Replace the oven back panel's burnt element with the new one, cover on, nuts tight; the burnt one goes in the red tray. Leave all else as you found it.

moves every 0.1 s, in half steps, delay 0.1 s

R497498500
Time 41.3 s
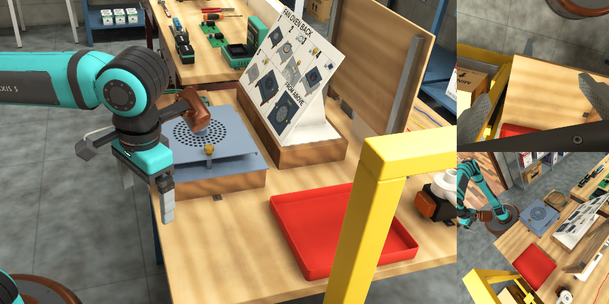C536 R468632390500600500431500573110

E492510
E473534
E445569
E418602
E400625
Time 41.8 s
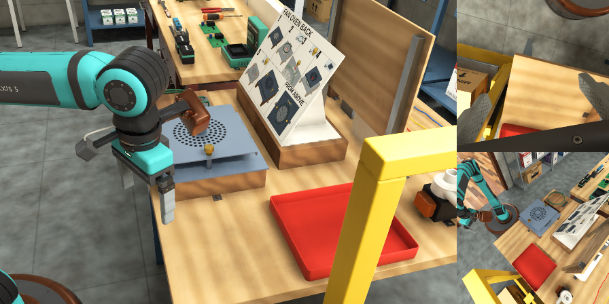C536 R468632390500600500431500573110

E395631
E405619
E428590
hold
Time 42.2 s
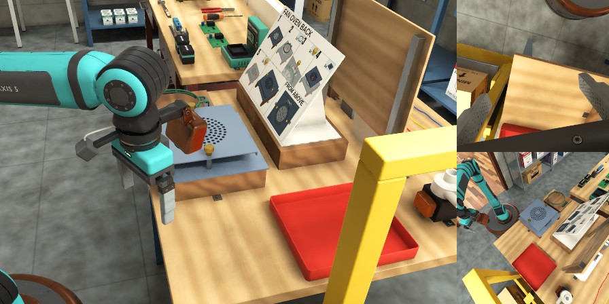C536 R468632390500600500431500573110

hold
hold
hold
hold
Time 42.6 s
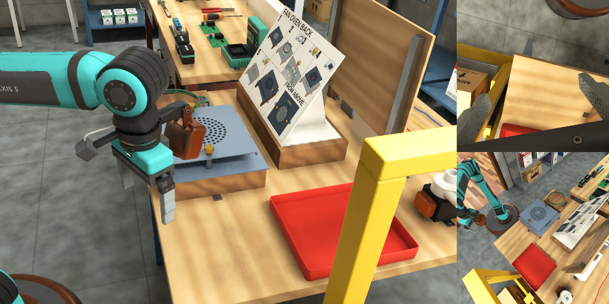C536 R468632390500600500431500573110

hold
hold
R507506531501532493494
R517514563502564489486
R526522596506594481500
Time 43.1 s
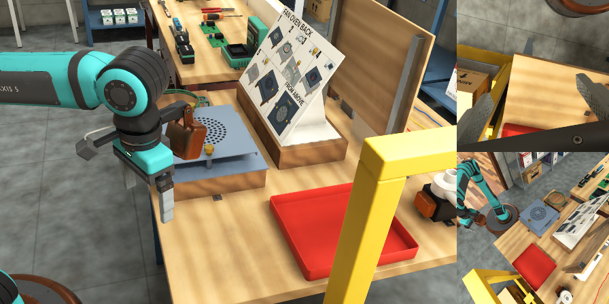C536 R468632390501600500433500574104

R530524611510608480492
R533526616514616478500
R534528618518618479500
R535528620522618478492
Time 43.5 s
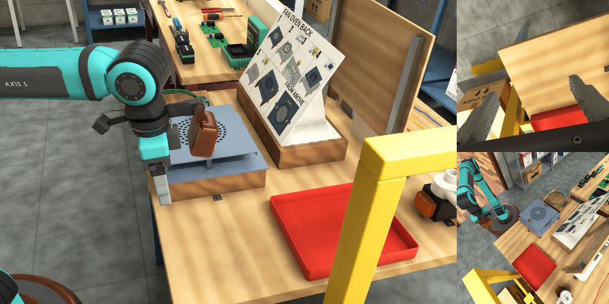C536 R474637408512599501490501599088

R534528621524618478500
R533528621527618480492
R533528620528618489500
R530528619530616496492
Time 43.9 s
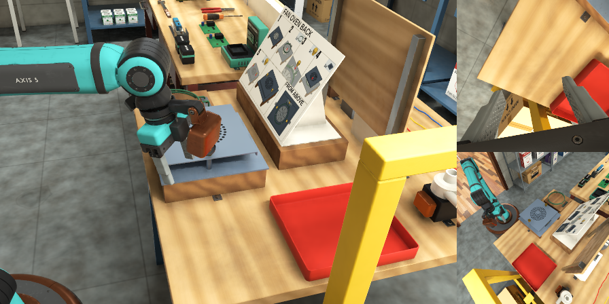C536 R479641425523597501544489589072

R528530621529616506500
R526532619527618513500
R525530621525618520492
R525530620522620524500
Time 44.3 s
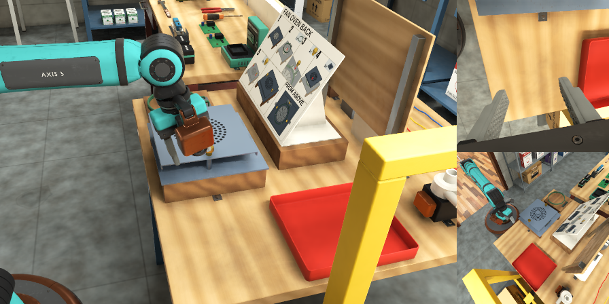C536 R484647446522598501592479534056

R524530623518622524492
R525532623513626526500
R524530621510622523496
R520526606507608521500
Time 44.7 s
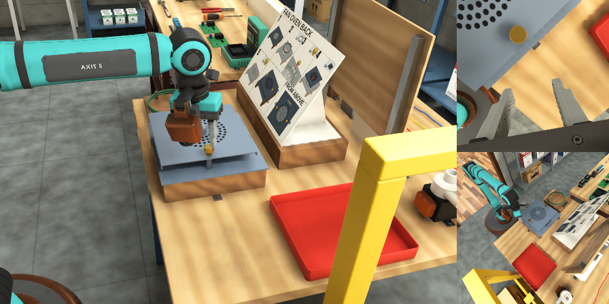C536 R489652465510600500594491468044

R515520583505584515500
R506510551502552511500
hold
hold
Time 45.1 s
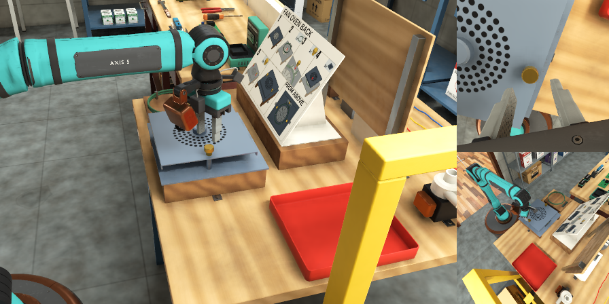C536 R491655478501600499571499430044

R499500501501502501500
hold
hold
R497512500
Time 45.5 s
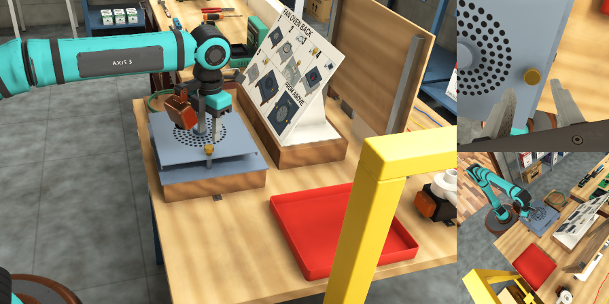C536 R491656479500600500570500428044

R499532501
R499548501
R500554503
R499548501
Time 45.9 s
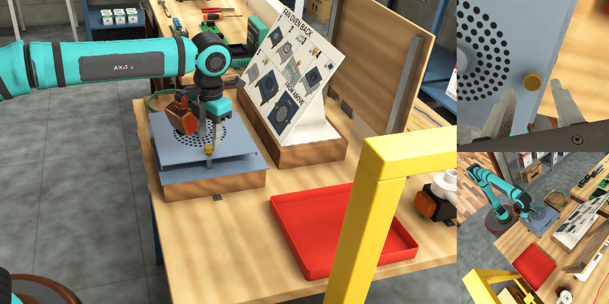C536 R492661479500600500570500429044

R497540500
R497530500
R497520500
hold
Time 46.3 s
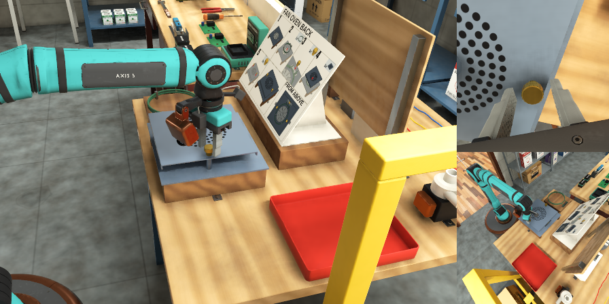C536 R492668479500600500570500429044

hold
hold
R497498500500500500460
R497498500500500500460
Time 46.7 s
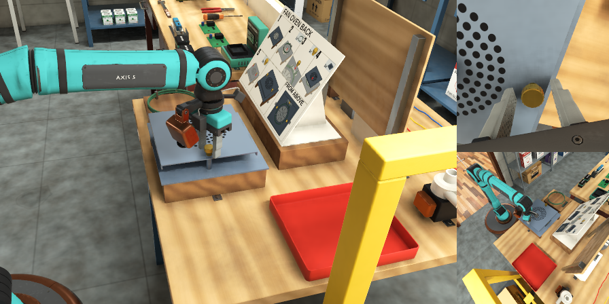C536 R492669479500600500570500429044

R497498500500500500462
hold
R497498500500486500500
R497498500500444500500
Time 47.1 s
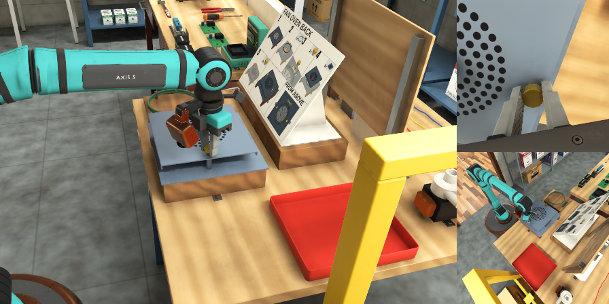C536 R492669479500600500570500429024

R497498500500400500500
R497498500500366500500
R497498499502354499500
R497498499502350499500
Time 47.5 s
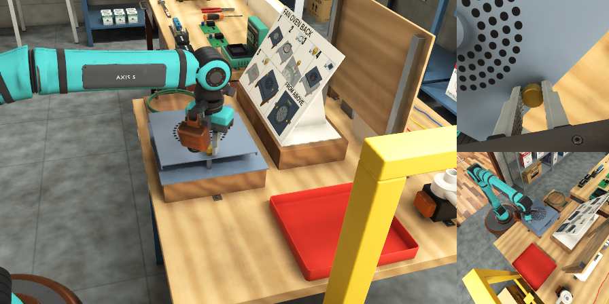C536 R492669479500600500596500473024

R498498498500348500500
R498498498500348500500
R498498500500348500500
R498498499501348498500
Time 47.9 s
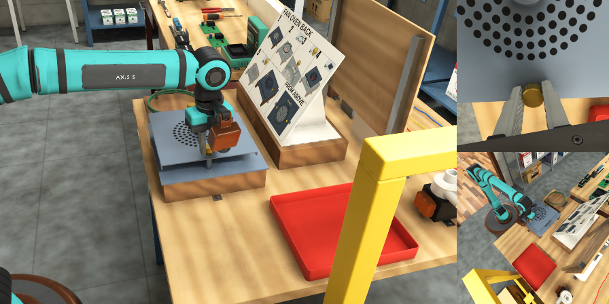C536 R491669479500600500585500552024

R498498499501348498500
R500498500502348499500
R500498500502348499500
R500498500502348499500
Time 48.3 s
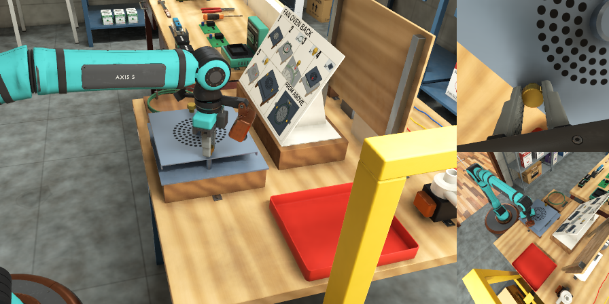C536 R491669479500600500518500598024

R500498500502346500500
R500498500502346500500
R500498500502348501500
R500498500502348501500
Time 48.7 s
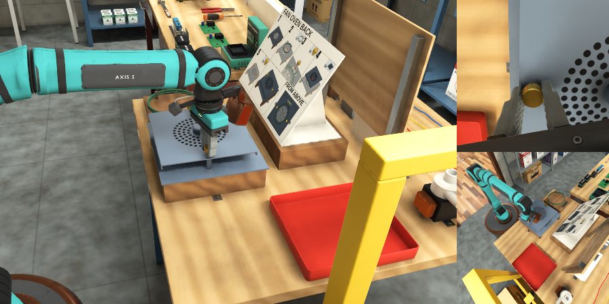C536 R491669479500600500439500579024

R499498501500348500500
R498498501500348500500
R498498501500348500500
R498498502500348500500
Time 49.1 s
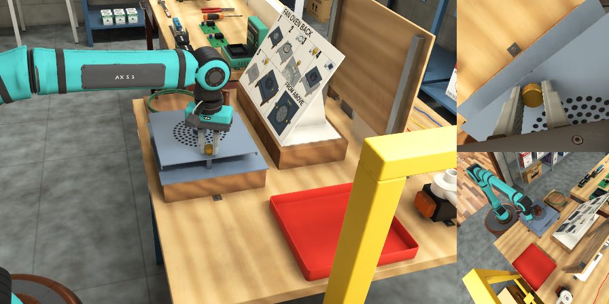C536 R492668479500600500400500508024

R498498502500348500500
R498498501500348500500
R497498501500348500500
R497500500500346500500
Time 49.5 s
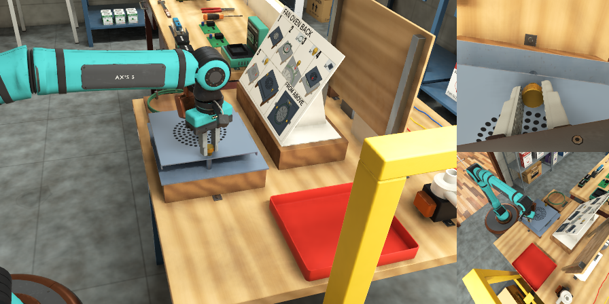C536 R492668479501600500427500432024

R497500500500360500515
R498500501500402500511
R498498501
hold
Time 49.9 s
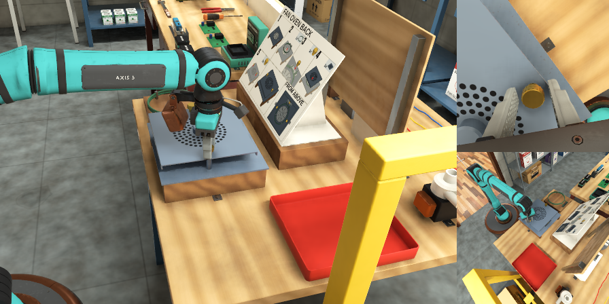C536 R492669479500600500488500401039

hold
hold
R496498500500514500500
R496498500500556500500
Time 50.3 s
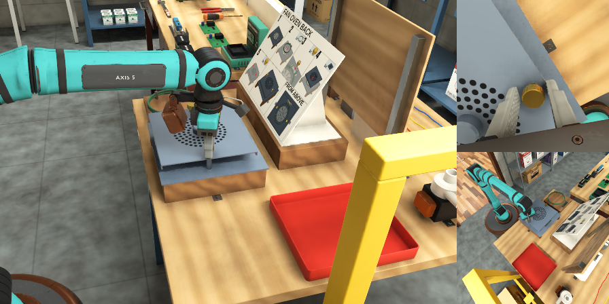C536 R492669479500600500492500400035

R496498500500600500500
R498496500500632500500
R497496499500646500500
R497496499500652500500
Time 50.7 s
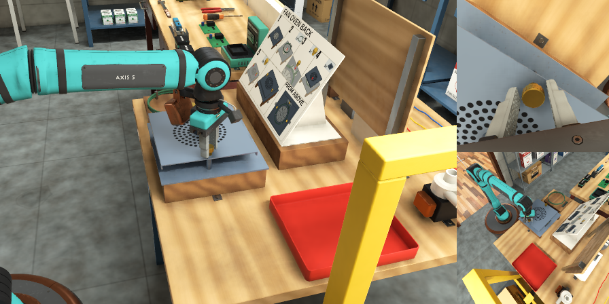C536 R492669479500600500445500417035

R497498500500652500500
R497498500500652500500
R498498499500652500500
R498496500500652500500
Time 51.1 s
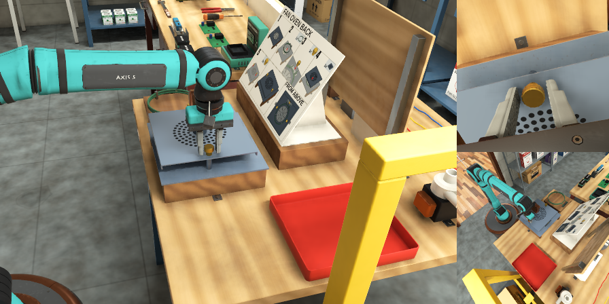C536 R492669479500600500401500485035

R498496500500652498500
R496496501500652498500
R496498500499652498500
R497498499500652500500
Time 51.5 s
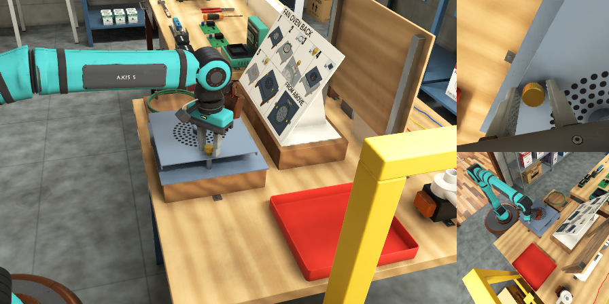C536 R492669479500600500423500563035

R497498500500652500500
R497498501500654500500
R497496501500652500500
R498496500500652500500
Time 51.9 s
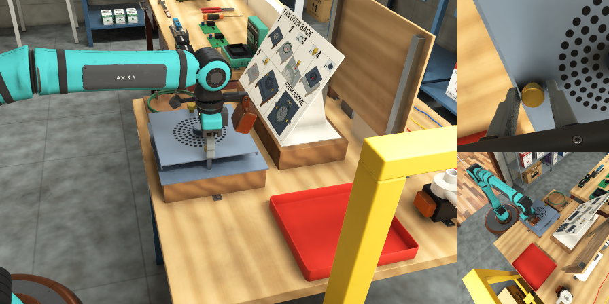C536 R492669479500600500495500600035

R498498500500652500500
R498498499498652501500
R497498499498652501500
R497496500497652500500
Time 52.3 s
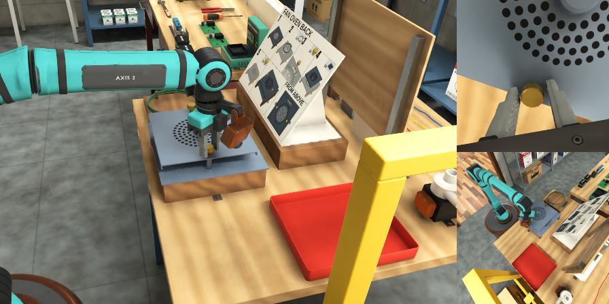C536 R492669479500600501563500577035

R497498500498652499500
R497498501500652500500
R498498501500640500500
R498498500500598500500
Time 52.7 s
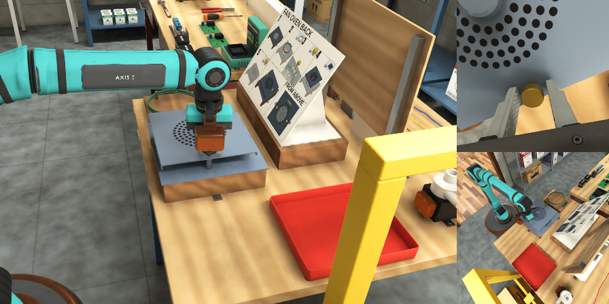C536 R492669479500600500600500495035

hold
hold
hold
hold
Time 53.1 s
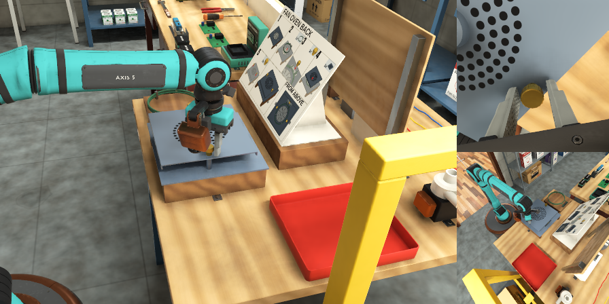C536 R492669479500600500593500463035

R498496501500500500466
hold
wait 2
R497496499500498500500
R497496499500466500500
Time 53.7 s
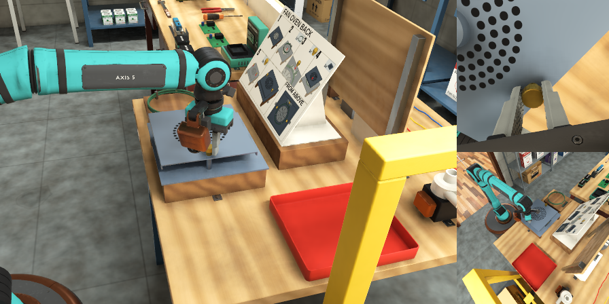C536 R492669479500600500593500463023

R497496499500422500500
R497496499500380500500
R498496500500358500500
R498496500500350500500
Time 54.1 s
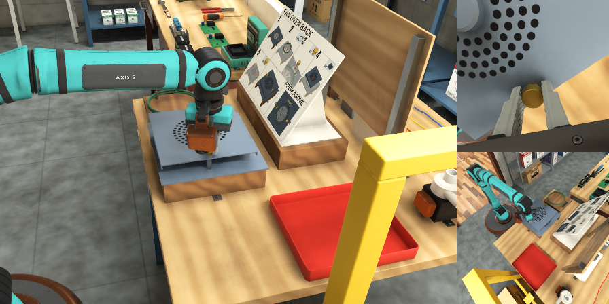C536 R492669479500600500600500494023

R498496500500348500500
R498496499500348500500
R498496499500348500500
R499496499500348500500
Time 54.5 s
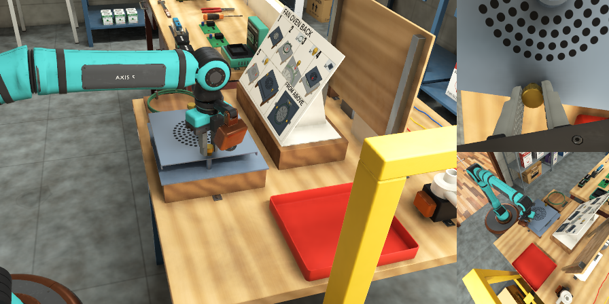C536 R492669479500600500579500561023

R500496500500348500500
R500496500500348500500
R500496500500348500500
R500496500500348500500
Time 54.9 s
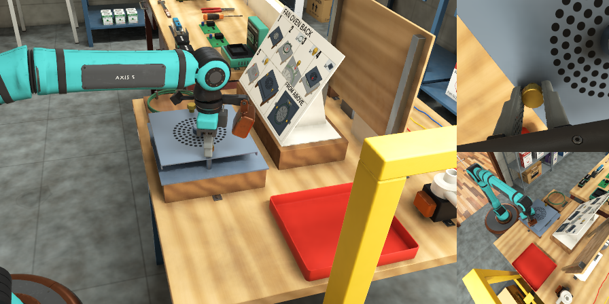C536 R492669479500600500497500600023

R500498500500348500500
R500498500500348500500
R500498500500348500500
R498498501500348500500
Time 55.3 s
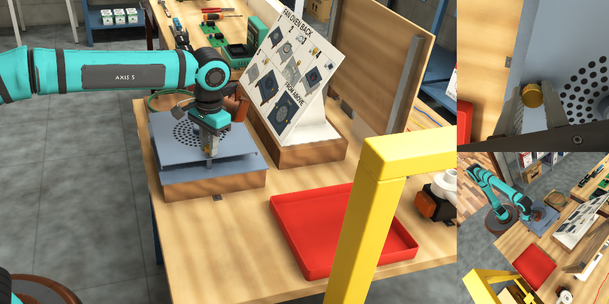C536 R492669479500600500424500565023

R498498501500348500500
R498498501500348500500
R498498500500346500500
R498498500500346500500
